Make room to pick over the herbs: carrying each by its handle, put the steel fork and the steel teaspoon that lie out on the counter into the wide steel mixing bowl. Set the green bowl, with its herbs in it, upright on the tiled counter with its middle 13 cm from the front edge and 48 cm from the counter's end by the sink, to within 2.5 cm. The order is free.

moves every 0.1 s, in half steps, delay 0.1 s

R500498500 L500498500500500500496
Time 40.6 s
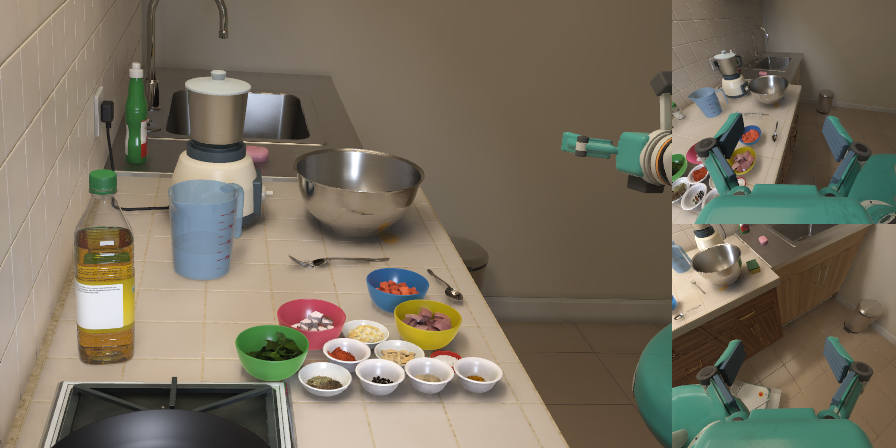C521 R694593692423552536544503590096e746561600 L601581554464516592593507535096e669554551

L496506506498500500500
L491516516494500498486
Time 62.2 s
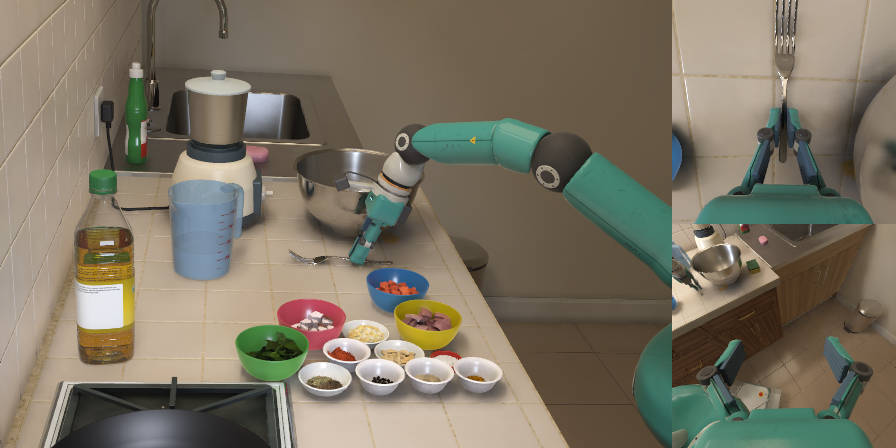C521 R694593692423552536544503590096e746561600 L526665633465594502489494599008e598598584

hold
L500488498
L502476496
L502458496
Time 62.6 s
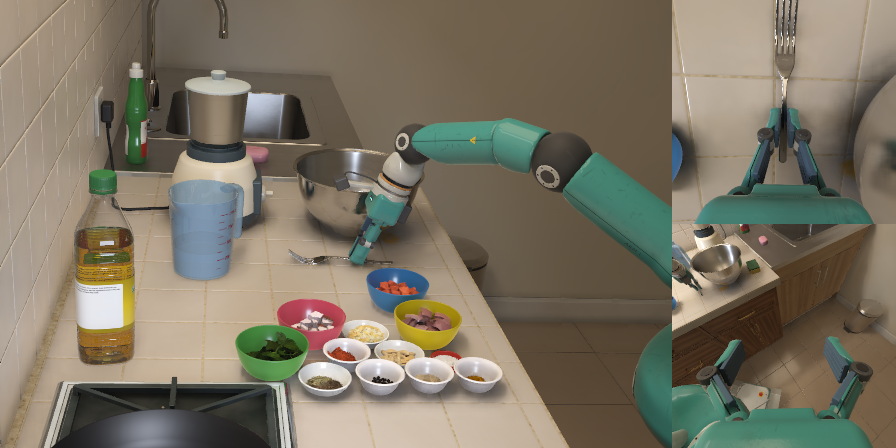C521 R694593692423552536544503590096e746561600 L526663633465594502489494599008e598597583

L502442496
L504428496
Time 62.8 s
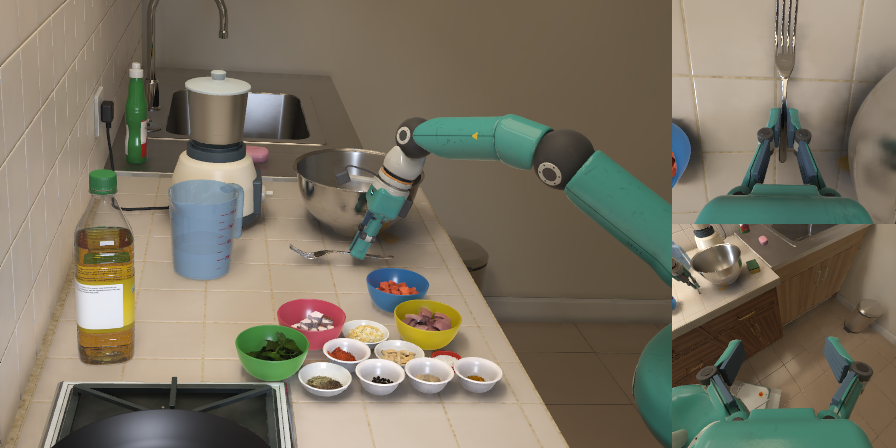C521 R694593692423552536544503590096e746561600 L526659632465594502489494599008e599596583

L506420500502498500500
L506416508510494504500
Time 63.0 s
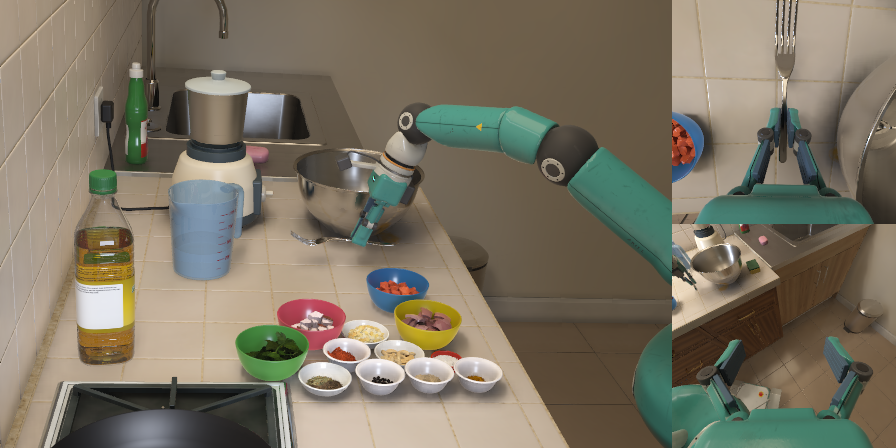C521 R694593692423552536544503590096e746561600 L526651632465594502489494599008e601594583

L509416518518492505500
L513420527526490505500
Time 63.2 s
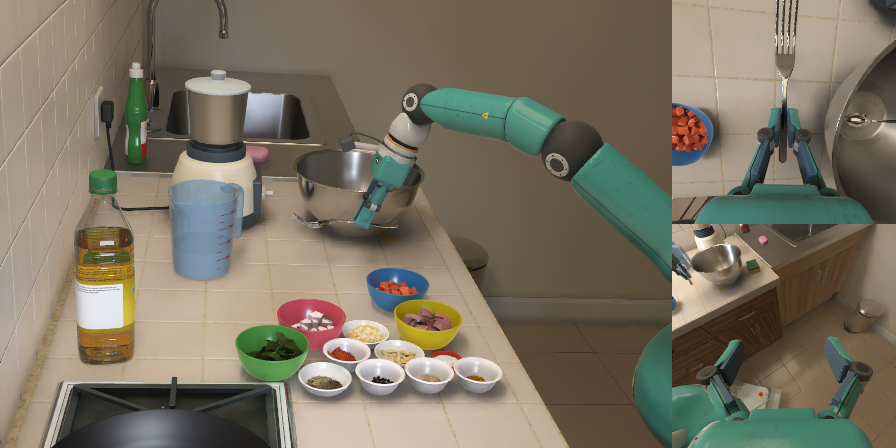C521 R694593692423552536544503590096e746561600 L527644633464593504487491599008e601592583

L518428539530488503500
L520442555532488499500
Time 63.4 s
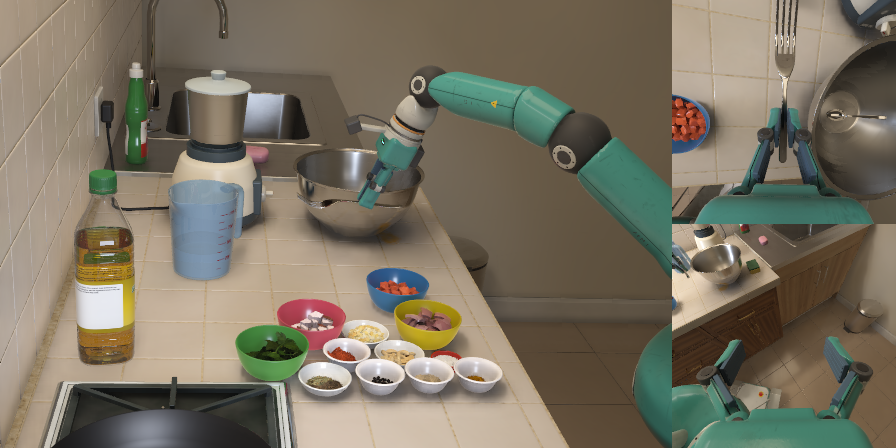C521 R694593692423552536544503590096e746561600 L528635636462592512484481597008e603589581

L523454565532490497500
L525470573530492493500
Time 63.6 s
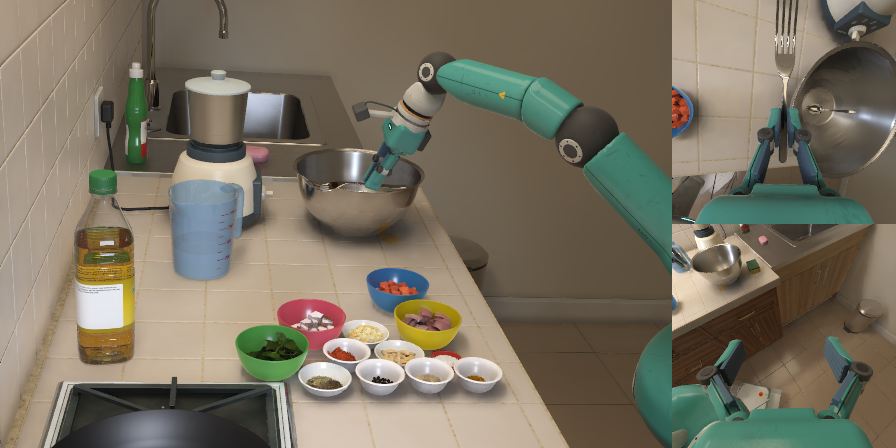C521 R694593692423552536544503590096e746561600 L531628643462590523478467592008e606587582

L525482571528492491500
L521492561524494491500
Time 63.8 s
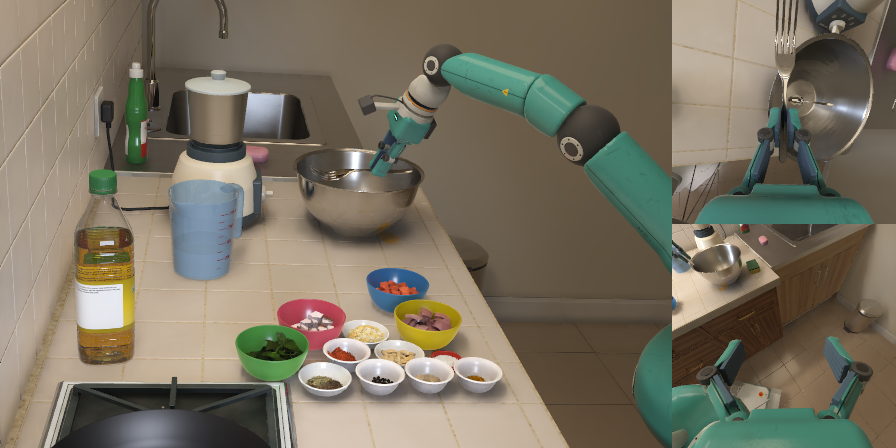C521 R694593692423552536544503590096e746561600 L534625651464588531474459587008e606588585

L516498549516496493500
L511500534508498498500
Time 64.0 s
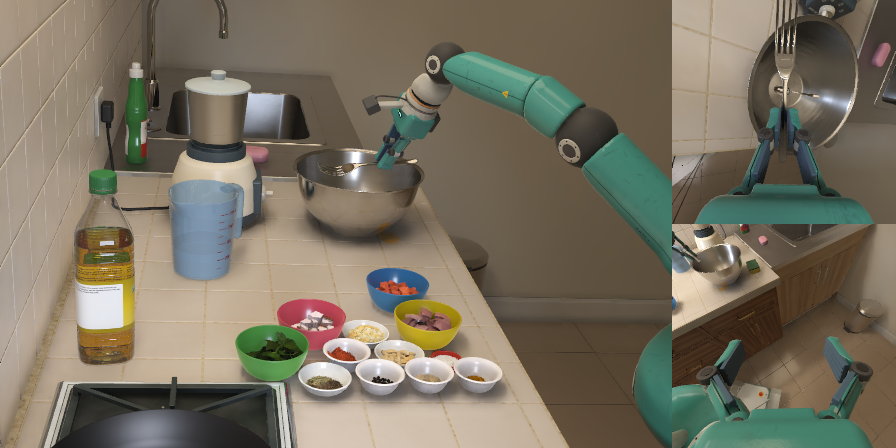C521 R694593692423552536544503590096e746561600 L536625657466586537471453583008e606590587

L509500522504500500500
L504496510
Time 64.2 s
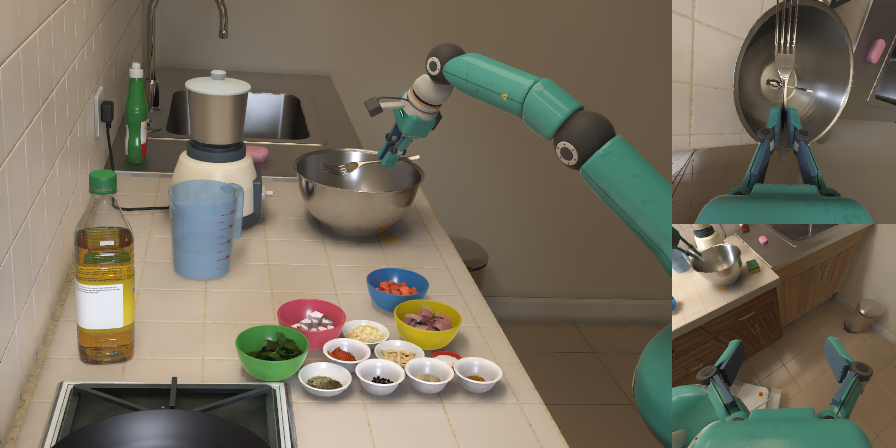C521 R694593692423552536544503590096e746561600 L537625660467586539470452582008e606590588

hold
hold
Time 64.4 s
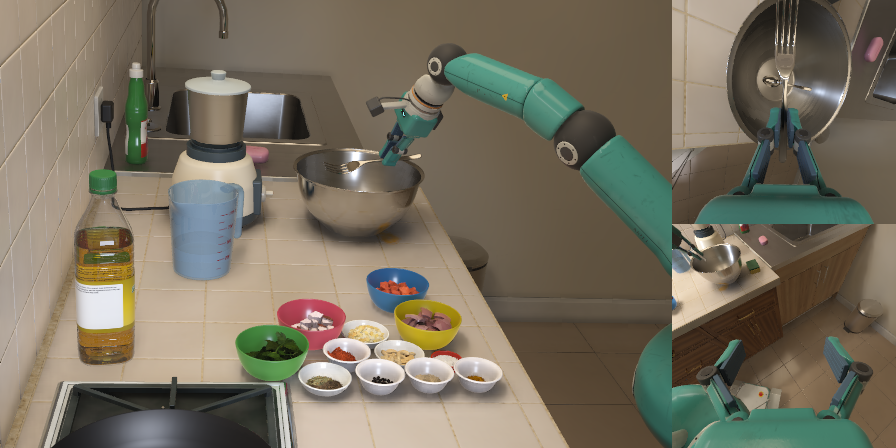C521 R694593692423552536544503590096e746561600 L538625662467586540470451582008e607590589

hold
L498508506
L495518512
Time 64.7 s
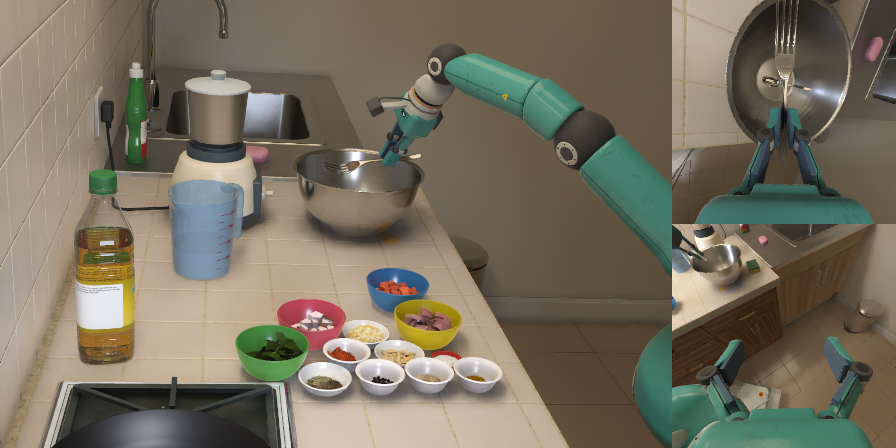C521 R694593692423552536544503590096e746561600 L538625662467586540470451582008e606591589

L491538522
L487550527
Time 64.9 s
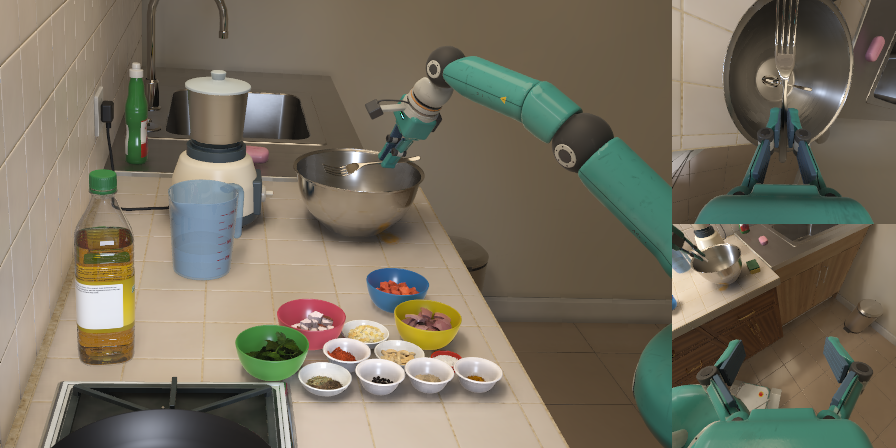C521 R694593692423552536544503590096e746561600 L537628663467586540470451582008e606594592

L489562524
L493562518
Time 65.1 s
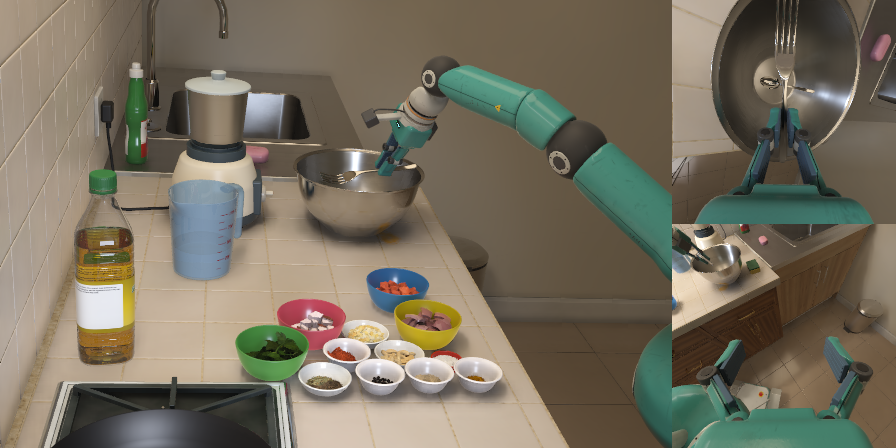C521 R694593692423552536544503590096e746561600 L536633666467586539470451582008e605597593

L498552510
L500538502
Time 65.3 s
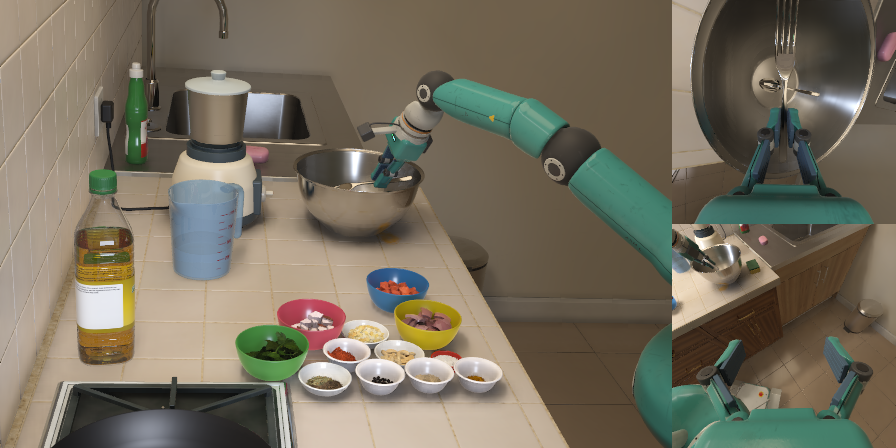C521 R694593692423552536544503590096e746561600 L535642668467586539470451582008e604599594

L502526498
L502516496498500500514
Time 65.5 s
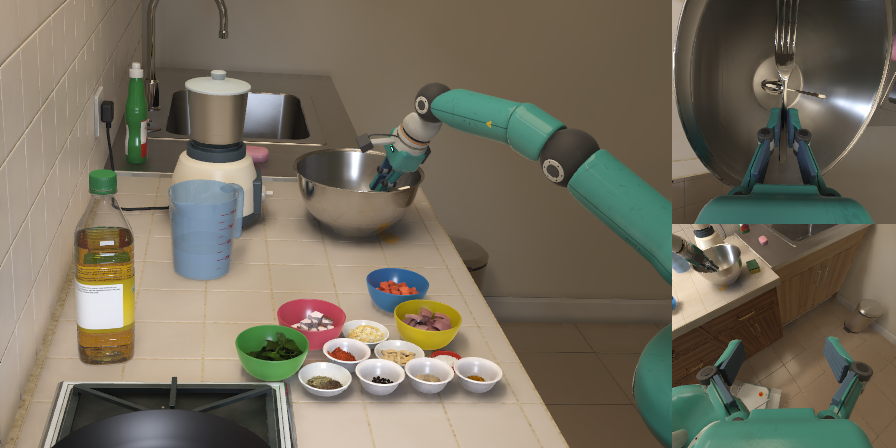C521 R694593692423552536544503590096e746561600 L535646669467586540470451582008e604599593

L502506496
L502502498
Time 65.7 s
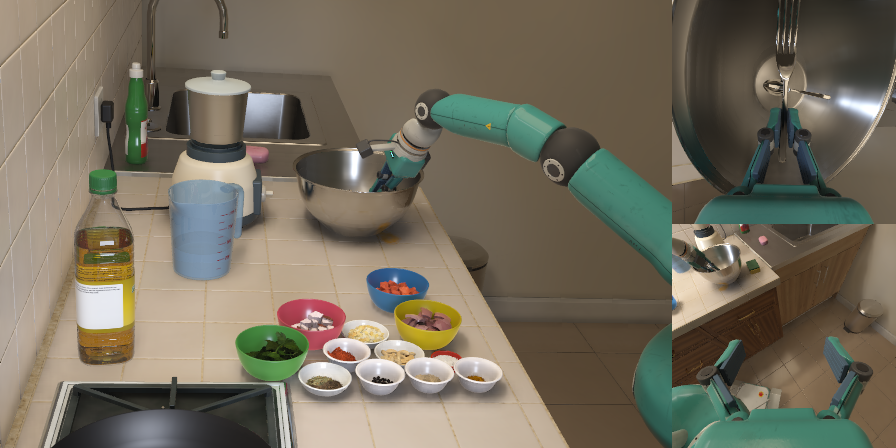C521 R694593692423552536544503590096e746561600 L535647668467586539471451582008e604599593

hold
hold
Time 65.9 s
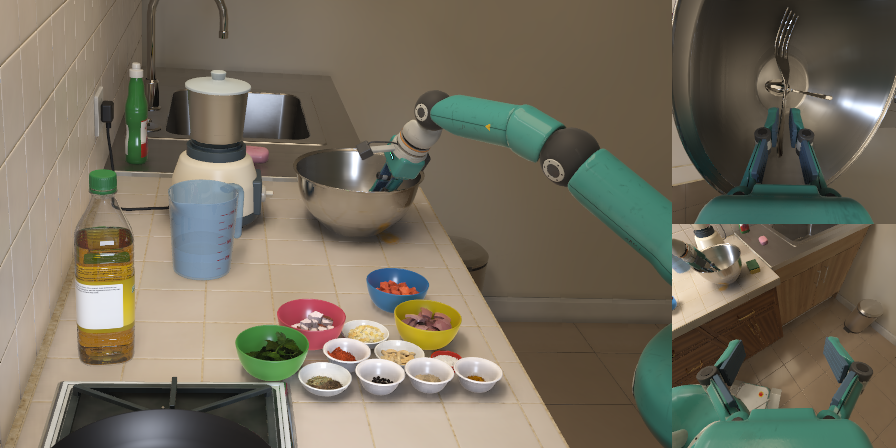C521 R694593692423552536544503590096e746561600 L535648668467586539470451582022e603599593

hold
hold
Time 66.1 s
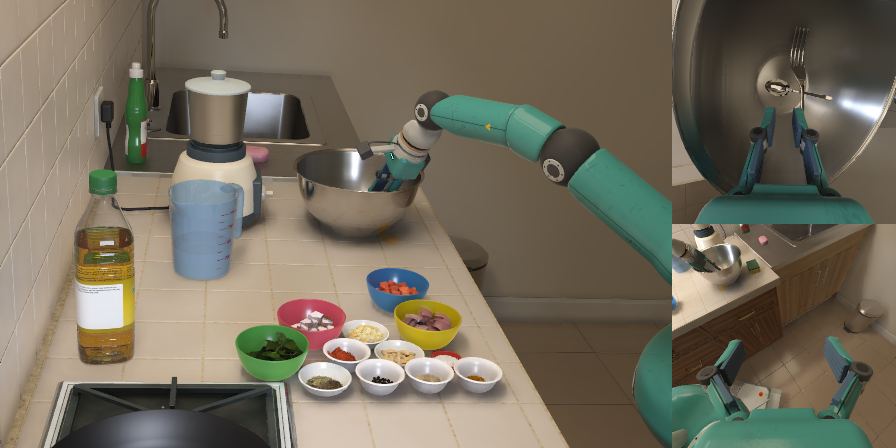C521 R694593692423552536544503590096e746561600 L535648668467586539470451582022e604599593

hold
L504480496
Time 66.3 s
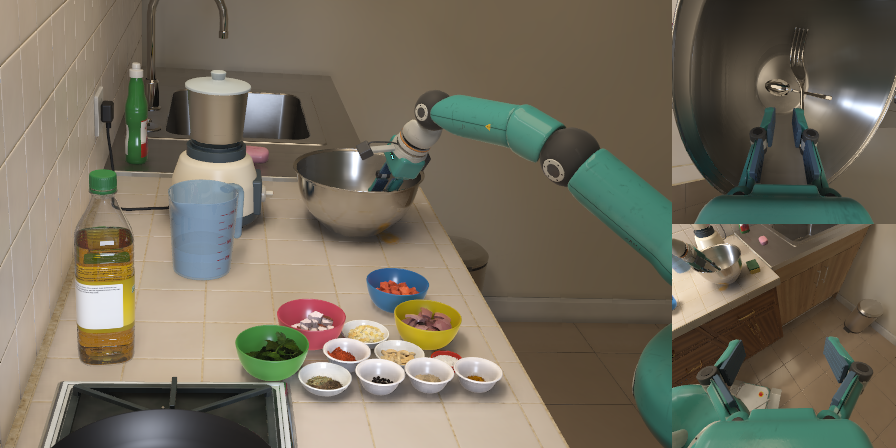C521 R694593692423552536544503590096e746561600 L535648668467586539470451582022e604599593

L506460490
L509432480
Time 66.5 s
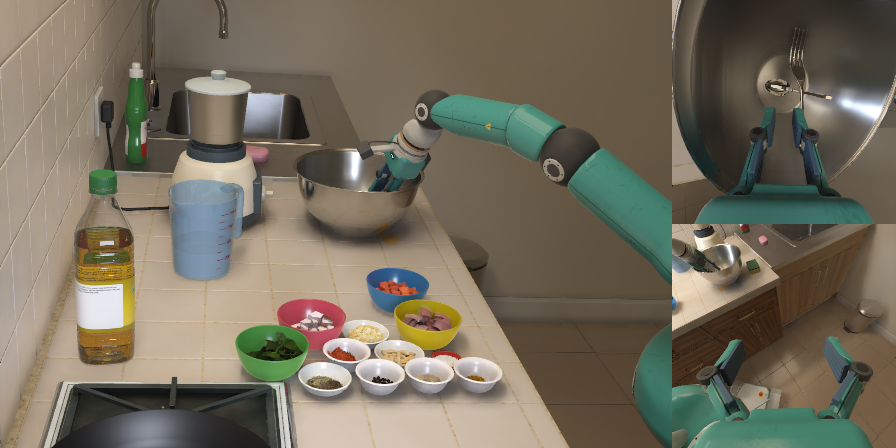C521 R694593692423552536544503590096e746561600 L536645668467586539470451582022e604597592

L513414467
L510408450
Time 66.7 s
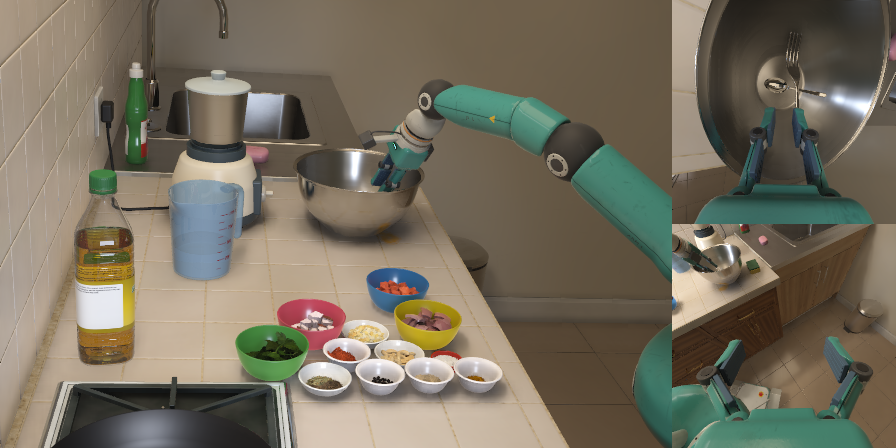C521 R694593692423552536544503590096e746561600 L537638665467586539470451582022e606592589

L505414434498500500500
L496424418494498502500
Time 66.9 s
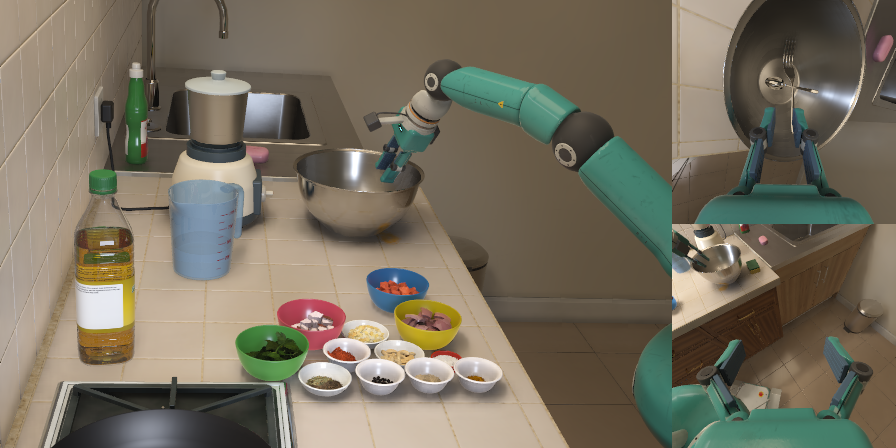C521 R694593692423552536544503590096e746561600 L537630661467586539470451582022e606589587

L492438406492496502500
L488454398492496502500
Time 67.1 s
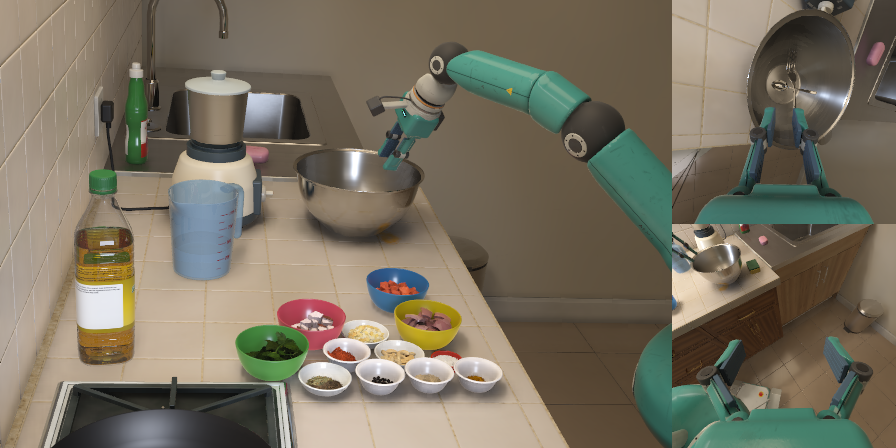C521 R694593692423552536544503590096e746561600 L537622652466586537470452583022e608584581

L483466395492498502500
L479478393492498502500
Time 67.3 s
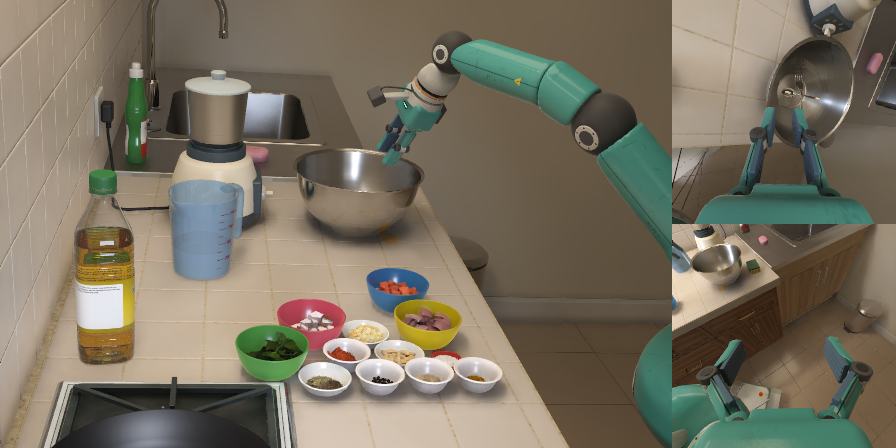C521 R694593692423552536544503590096e746561600 L535616639464587534470455584022e609577570

L477488393490496502500
L475496391490496502500
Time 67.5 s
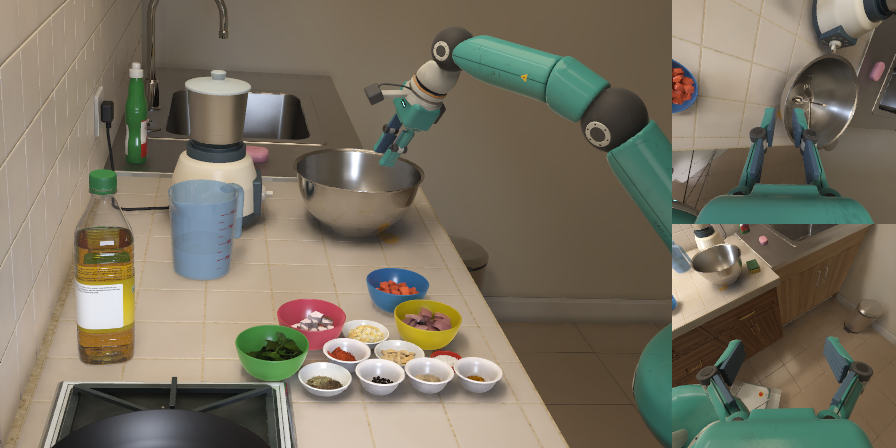C521 R694593692423552536544503590096e746561600 L533614627463587531469457585022e610574564

L473502391490496500500
L473508391490496500500
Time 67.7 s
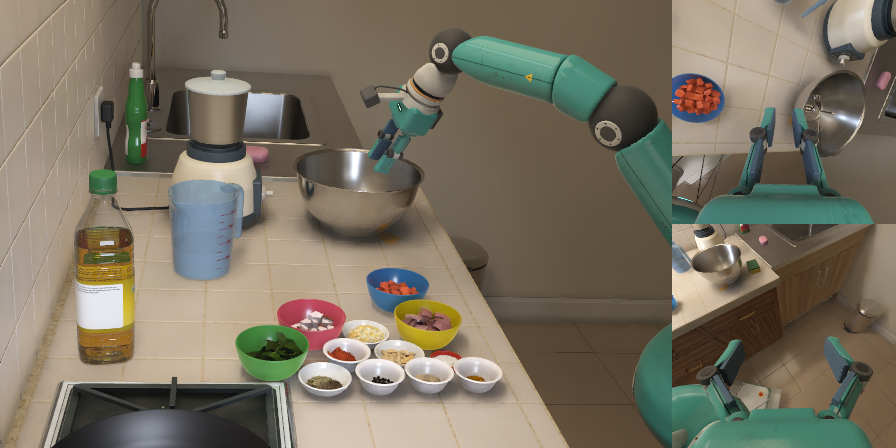C521 R694593692423552536544503590096e746561600 L530614618462588528469459586022e611573560

L473514393490496500500
L471518395490496500500
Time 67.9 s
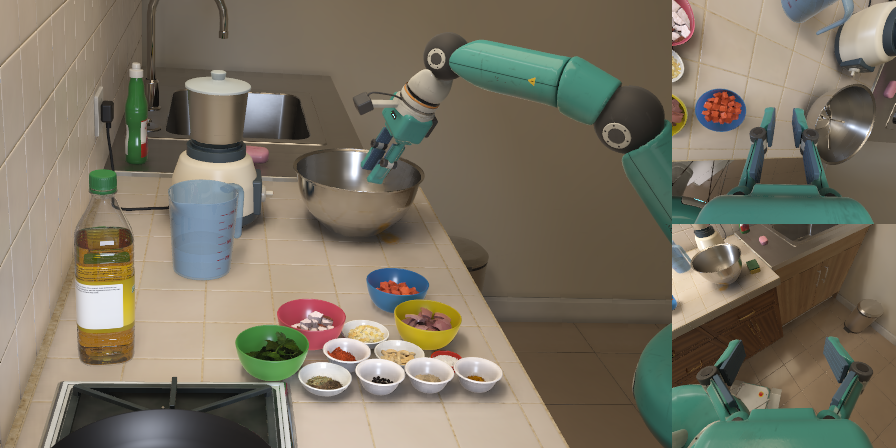C521 R694593692423552536544503590096e746561600 L526616603461589524467463587022e611572553

L471520395488496501500
L469524395488496501500
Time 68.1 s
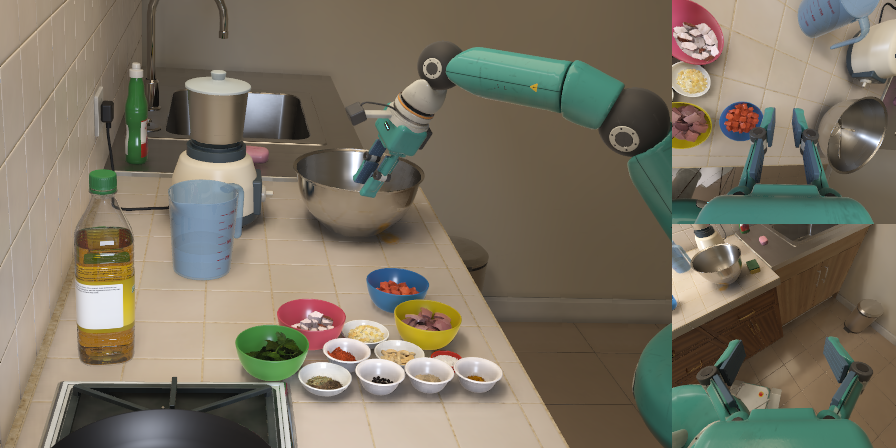C521 R694593692423552536544503590096e746561600 L523618592460590520466466588022e611572548

L469528395490496500500
L470530397490496498500
